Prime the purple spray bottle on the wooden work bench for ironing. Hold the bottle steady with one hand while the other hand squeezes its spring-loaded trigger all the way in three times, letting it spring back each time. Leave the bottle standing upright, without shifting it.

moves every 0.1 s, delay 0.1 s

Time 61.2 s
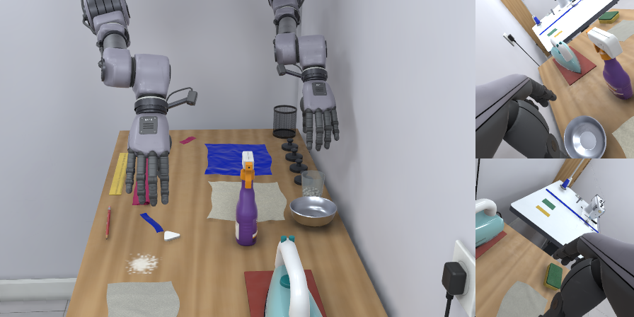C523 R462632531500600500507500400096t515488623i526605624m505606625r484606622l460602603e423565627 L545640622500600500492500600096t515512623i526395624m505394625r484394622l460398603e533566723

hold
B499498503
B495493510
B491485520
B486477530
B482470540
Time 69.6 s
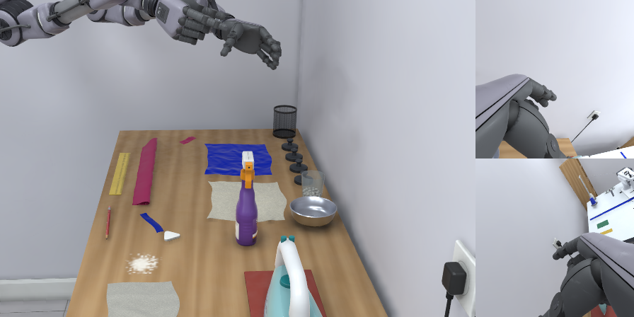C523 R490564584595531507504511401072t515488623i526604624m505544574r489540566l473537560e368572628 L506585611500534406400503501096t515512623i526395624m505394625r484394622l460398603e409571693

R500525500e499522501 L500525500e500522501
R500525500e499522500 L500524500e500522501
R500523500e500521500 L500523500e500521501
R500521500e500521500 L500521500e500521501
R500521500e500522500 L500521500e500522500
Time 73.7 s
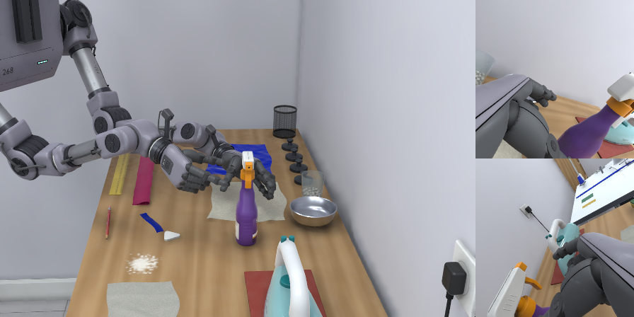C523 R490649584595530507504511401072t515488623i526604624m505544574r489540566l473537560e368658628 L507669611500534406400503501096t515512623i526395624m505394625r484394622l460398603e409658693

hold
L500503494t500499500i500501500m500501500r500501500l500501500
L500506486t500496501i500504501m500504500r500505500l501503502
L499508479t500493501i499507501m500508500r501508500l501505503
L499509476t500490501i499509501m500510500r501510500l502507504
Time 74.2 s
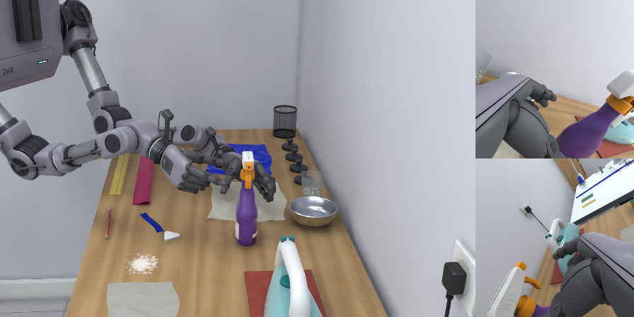C523 R490649584595530507504511401072t515488623i526604624m505544574r489540566l473537560e368658628 L506671608500534406400503501096t515511623i526396625m505395625r484395622l461399604e409656691

L499510474t500493500i499511500m500511500r501510500l501507503
L500509475t500495500i500504500m500505500r500505500l501504502
L500508478t500495500i500503500m500505500r500505500l500502501
L500507481t500495501m500501500l501503501
L500506486t500488501i500506500m500503500
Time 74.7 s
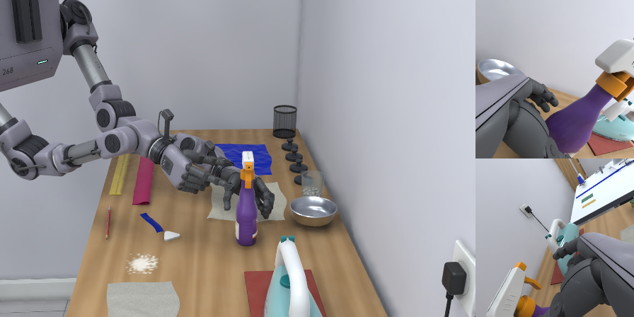C523 R490649584595530507504511401072t515488623i526604624m505544574r489540566l473537560e368658628 L506675595500534406400503501078t515500624i525407626m505407625r485407622l462407608e413649684

L500504490t500499500i500501500l500501500
L500502495t500496500i500501500l500500501
Lt500504499
hold
hold
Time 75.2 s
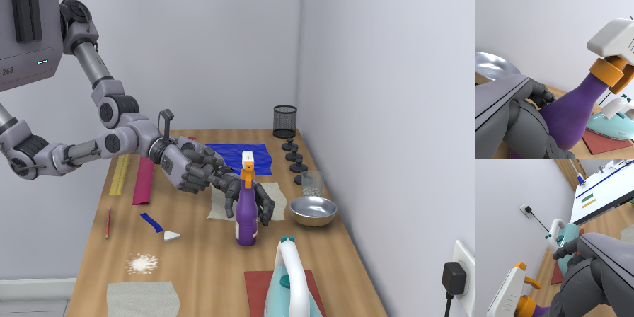C523 R490649584595530507504511401072t515488623i526604624m505544574r489540566l473537560e368658628 L506677591500534406400503501069t515494625i524410626m505410625r485409622l463409608e416644681

R502501501t500502500i499494501 L500501500t500499500m500502500r500502500l500501500
R504502502t500505501i499491501 Lt500494500i500503500m500505500r500505500l501504500
R506502504t500508501i499488501 Lm500505500l501504500
R508503504t500508501i500494500 Lt500495500i500503500m500505500r500505500l500502499
R510504504t500507500i500495500 Lt500495500i500504500m500505500r500505500
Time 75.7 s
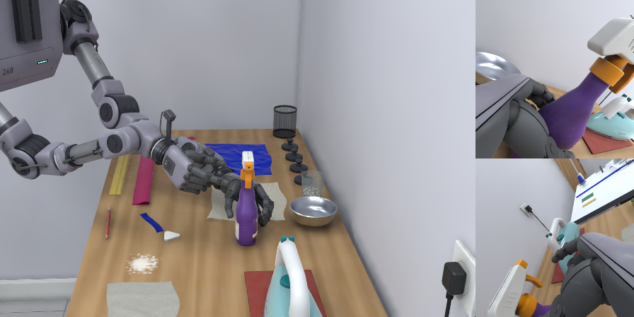C523 R492650585595530508504511401062t515492624i525595626m505544574r489540566l473537560e369658628 L506677591500534406400503501064t515492624i524412626m505414625r486413622l465417611e416644681

R510504503500500499500t500506500i500497500 Lt500495500m500505500r500505500
R510504502t500505500 Li500504500m500505500r500505500l500501499
R510504501t500506501i500493501r500500499 Lt500496500i500504500m500505500r500505500l501505500
R511503501t500502500i500499500r500500499 Lt500496500i500504500m500505500r500505500l501506500
R511503501i500501500r500499500 Li500504500m500505500r500505500l501506500
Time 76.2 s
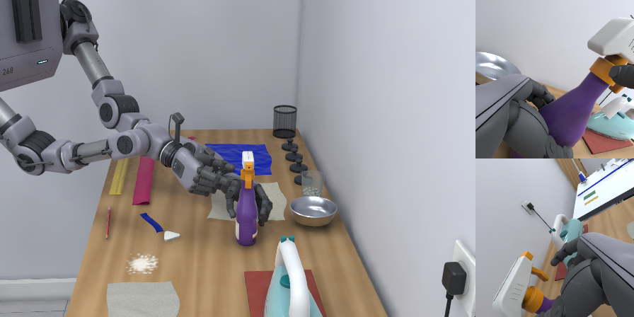C523 R497652586595530508504511401050t515502624i524589626m505544574r489540566l473537560e373655628 L506677591500534406400503501052t515486624i524417626m505421625r486420622l465419609e416644681

R510503501r500500501 Lt500501500i500505500m500501500r500505500l501505500
R510503501 Li500505500r500505500l501505500
R508503501 Li500505500m500499500r500499500l501505500
R507502500 Li499506500r500499500l501505500
R505502500 Li500503500l501505500
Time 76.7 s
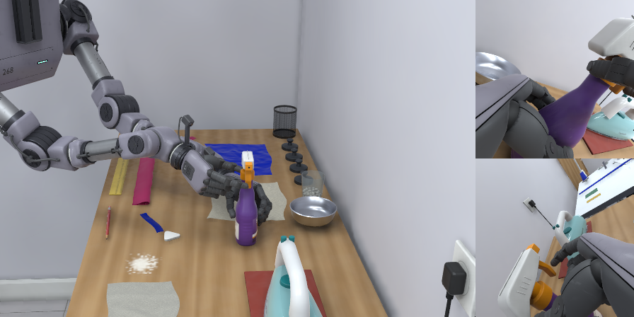C523 R502653587595529508504511401049t515503624i524590626m505544574r489540567l473537560e376651627 L506677591500534406400503501049t515487624i523424626m505423625r487425622l467427609e416644681

R503501500 Lt500491499i500504499m500503499r500501500l500501500
R501500500 Lt501482498i499508498m500505499r500502499l500499500
Lt501475496i499511498m500507499r500503499
Lt501477496m500505499l500501500
Lt501477496i499513498m500507499
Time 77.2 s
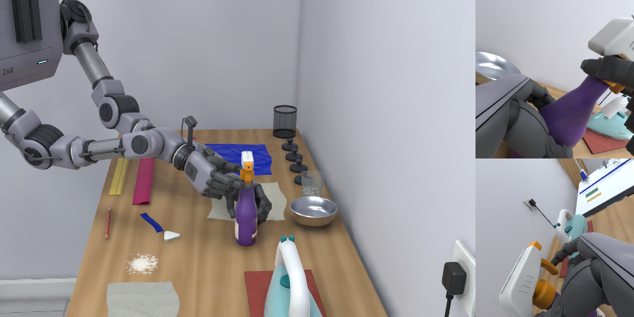C523 R504654587595530507504511401049t515503624i524590626m505544574r489540567l473537560e378650627 L506677591500534406400503501045t515485624i523425626m505424625r487425621l467429609e416644681

Rt500502500i500499500 Li499514497l500502500
R500500501t500505500i500496500
Ll500502500
Rt500505500i500495500
Rt500505500i500495500
Ri500495500
